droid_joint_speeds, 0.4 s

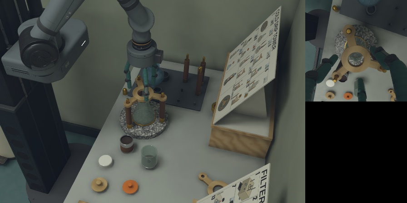R joints 56 -93 32 121 -8 31 57, 406 58 944, 0 0 -100, 48 88 0, 90. Torso joints 828. Camera 726 -842 1852, -21 67 -72, 95 30 0

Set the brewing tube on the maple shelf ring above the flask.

[0.15, 0.41, -0.13, -0.07, -0.06, 0.23, -0.63, 0.30, 0.000]
